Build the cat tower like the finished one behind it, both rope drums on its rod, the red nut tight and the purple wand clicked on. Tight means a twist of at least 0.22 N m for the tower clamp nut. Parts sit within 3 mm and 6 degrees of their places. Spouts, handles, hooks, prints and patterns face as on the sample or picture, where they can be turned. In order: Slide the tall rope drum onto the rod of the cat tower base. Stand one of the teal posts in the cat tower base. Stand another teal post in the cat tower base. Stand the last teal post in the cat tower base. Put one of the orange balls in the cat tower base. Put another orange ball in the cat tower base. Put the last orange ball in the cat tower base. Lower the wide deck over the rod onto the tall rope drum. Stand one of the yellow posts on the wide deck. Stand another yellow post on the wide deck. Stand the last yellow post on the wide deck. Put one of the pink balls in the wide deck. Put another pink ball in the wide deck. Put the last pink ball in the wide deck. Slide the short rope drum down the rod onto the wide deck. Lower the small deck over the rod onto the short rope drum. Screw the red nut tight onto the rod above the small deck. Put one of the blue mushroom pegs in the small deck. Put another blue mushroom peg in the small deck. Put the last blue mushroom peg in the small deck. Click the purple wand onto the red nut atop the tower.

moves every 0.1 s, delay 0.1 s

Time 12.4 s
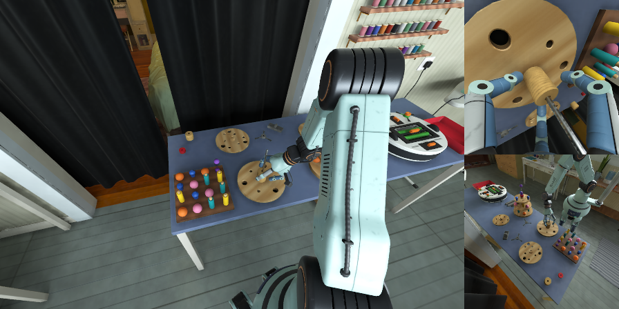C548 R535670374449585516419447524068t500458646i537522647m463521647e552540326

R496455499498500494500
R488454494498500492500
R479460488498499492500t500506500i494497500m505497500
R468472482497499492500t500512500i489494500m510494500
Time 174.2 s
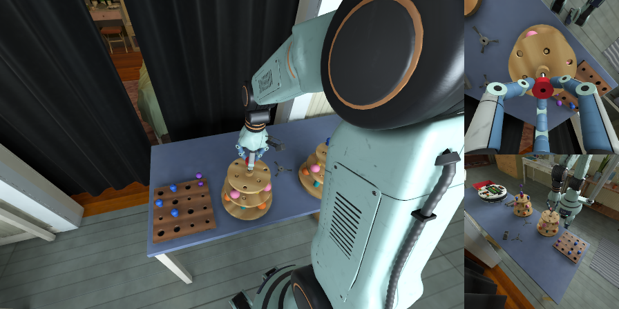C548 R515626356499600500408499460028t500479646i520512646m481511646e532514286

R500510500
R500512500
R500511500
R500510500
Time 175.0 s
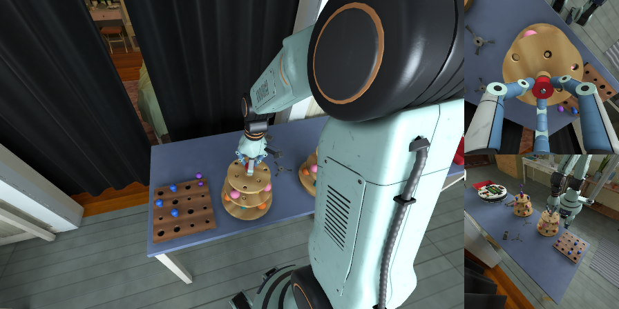C548 R515634356499600500408499460028t500479646i520512646m481511646e531516290

Rt501514494i479489489m520491490
hold
hold
R500501500500521500500
R500501500500543500500
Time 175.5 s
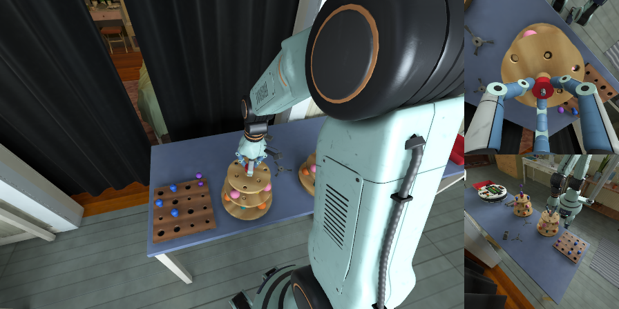C548 R515635356499600500408499460028t500479646i520512646m481511646e531516291

R500501500500551501500
R500501500500552501500
R500501500499552500500
R500501500499552500500
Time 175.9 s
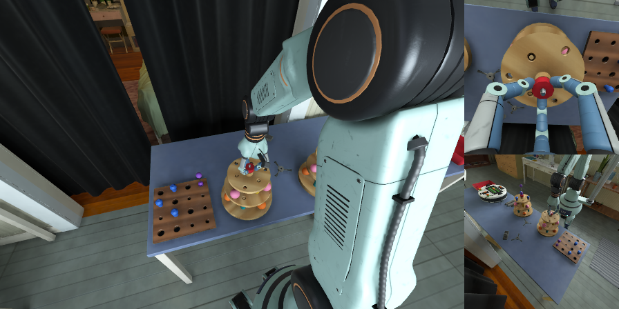C548 R515635356498600501404498528028t500479646i521511646m482511646e531516291

R500501500500551500500
R500501499500552501500
R499501500499552501500
R499501500499552500500
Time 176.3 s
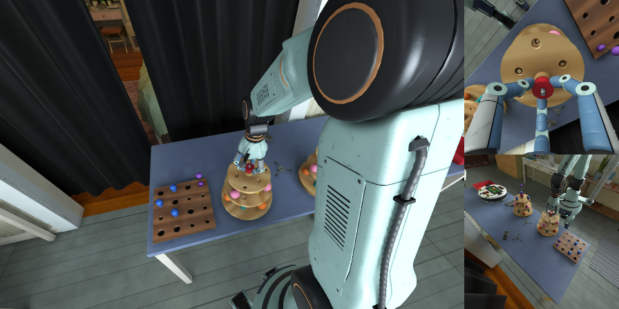C548 R516635355498600501452498588028t500479646i521511646m482511646e531516290

R499501500500551500500
R499501500500552501500
R499501500500552501500
R499501501499552500500t501514494i478491489m519490490
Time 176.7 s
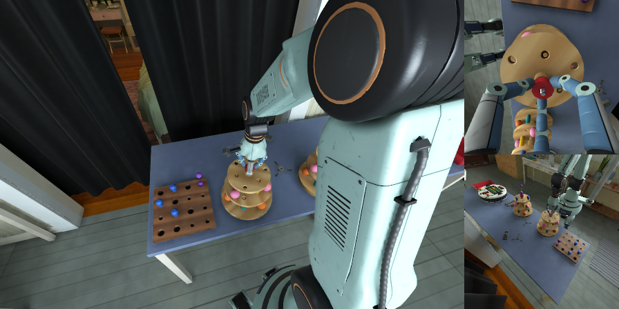C548 R515635355498600501527499596028t500479646i521511646m482511646e531516290

R499501501499552500500
R499501501500551500500
R499501501500551500500
R499501501500551501500
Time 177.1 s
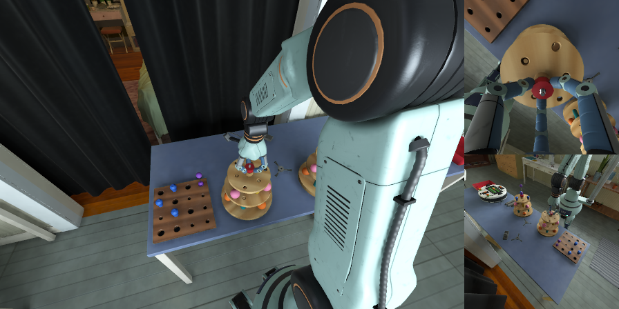C548 R515635355499600501587500549028t500479646i520512646m481511646e531516290

R499501501500552501500
R500501501499552500500
R500501501499551500500
R500501501500552500500t501514494i478489488m519491490
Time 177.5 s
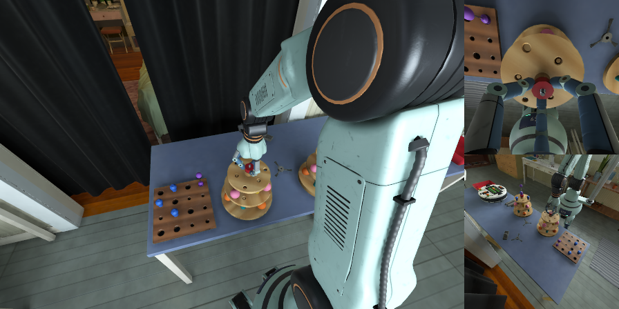C548 R515635355499600501597502474028t500479646i520512646m481511646e531516291

R500501501500552500500
R500501501500548500500
R500501501500530500500t501513494i479490489
hold
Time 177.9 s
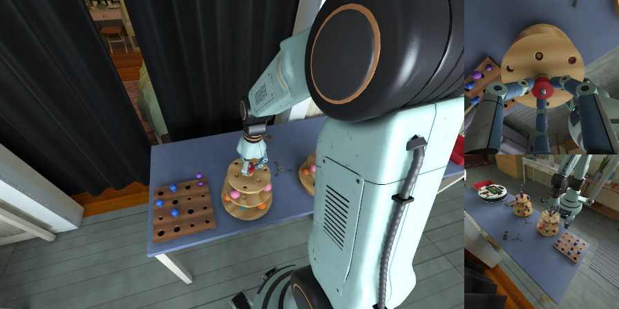C548 R515635356499600501552502415028t500479646i520512646m481511646e531516291

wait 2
Rt501507498i489495496m510495496
Rt500499500i499500500m501500500
Rt500498500i502501500m498501500
Rt500496500i503502500m497502500
Rt500493500i505503500m494503500
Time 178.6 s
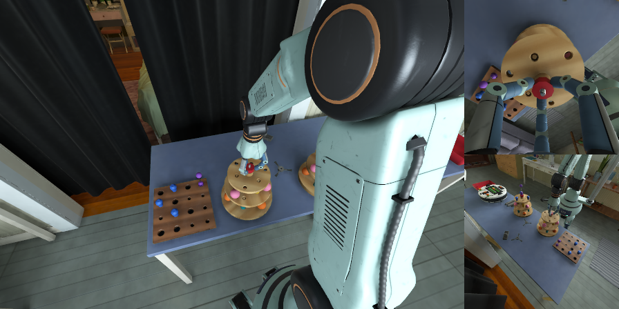C548 R515635356499600501544502410031t500477646i522512646m480512646e531516291

Rt500493500i506503500m494504500
Ri503502500m496503500
Rm498501500
R500500500500488500500
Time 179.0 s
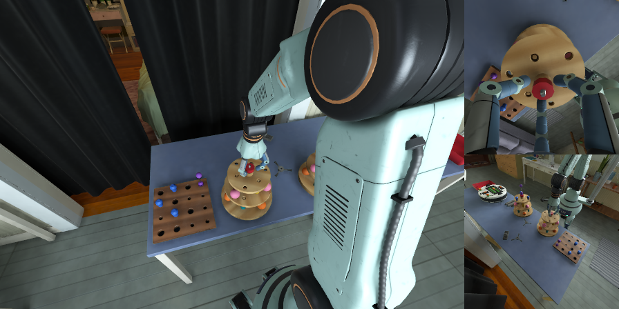C548 R515636356499600501544501410044t500470646i527515646m474515646e531516291

R500500500500466500500
R500500500500450500500
R500500500500446500500
R501500500501445500500
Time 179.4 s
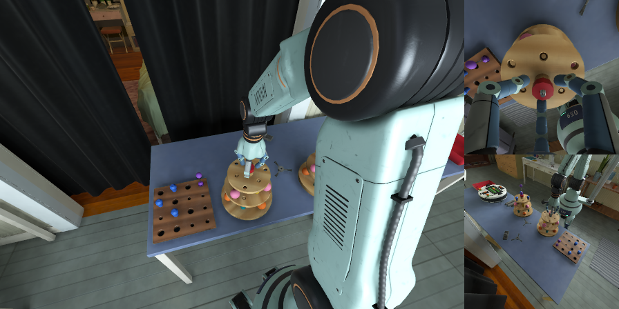C548 R515636356499600501578501438045t500470646i527516646m474515646e531516291

R501499500501445500500
R500499500500446500500
R500500500500446500500
R500500500501446500500
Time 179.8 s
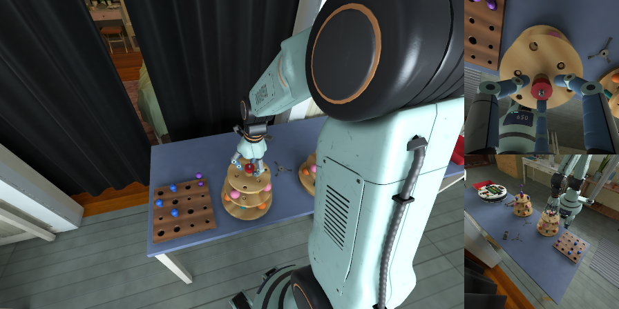C548 R515635356499600501599501516045t500470646i527516646m474515646e531516291

R500500500501445500500
R500500500501445500500
R500500500500446500500
R501500500500446499500
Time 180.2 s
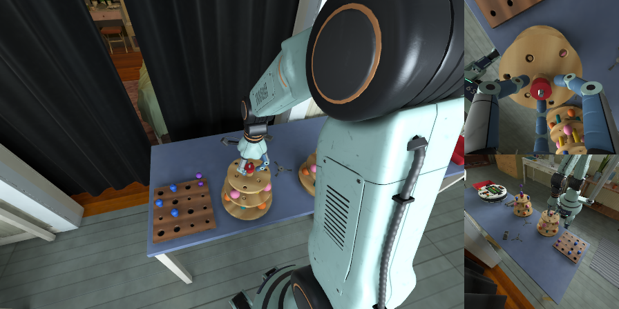C548 R515635356498600502555500584045t500470646i527516646m474515646e531516291

R501500500501446500500
R500500500501445500500
R500500500501445500500
R500500500500445499500
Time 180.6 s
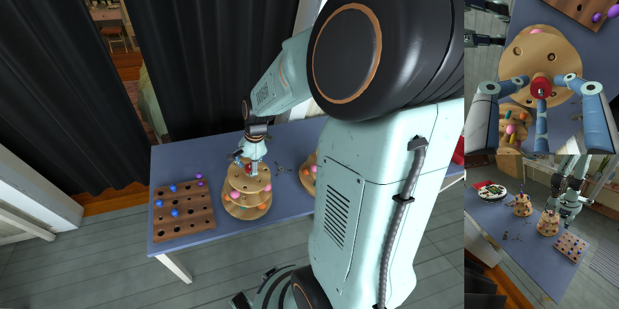C548 R515635356498600501475498597045t500470646i527516646m474515646e531516291

R500500500500445499500
R500500500501445500500
R500500500501446500500
R500500500501446500500
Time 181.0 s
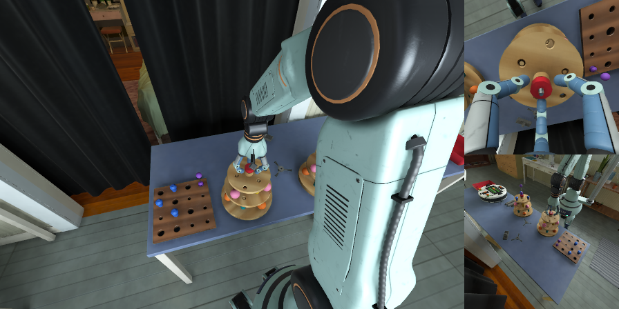C548 R515635356498600501412498547045t500470646i527516646m474515646e531516291

R500500500500445500500
R501500500500445499500
R500500500501446499500
R500500500501446500500
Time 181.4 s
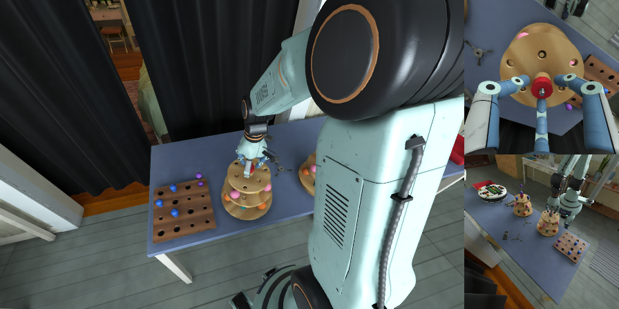C548 R515635356498600500406499467045t500470646i527516646m474515646e531516291

R500499500501446500500
R500500500501446500500
R500500500500445500500
R500500500500458500500
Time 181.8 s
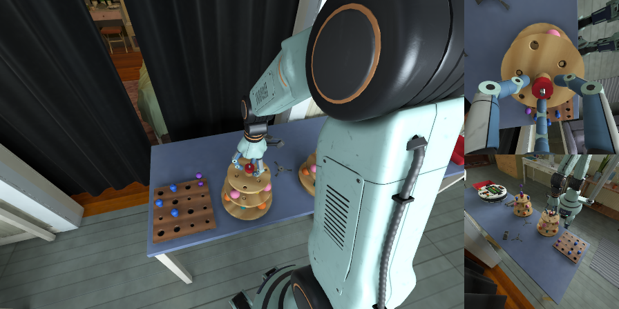C548 R515635356499600501461500408045t500470646i527516646m474515646e531516291

R500500500501480500500
hold
hold
Rt500504500i497498500m504498500
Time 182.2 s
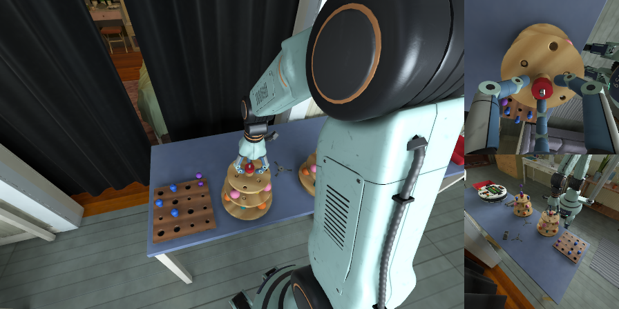C548 R515635356499600501499501400045t500470646i527516646m474515646e531516291

hold
hold
Rt500504500i497498500m504498500
Ri497498501
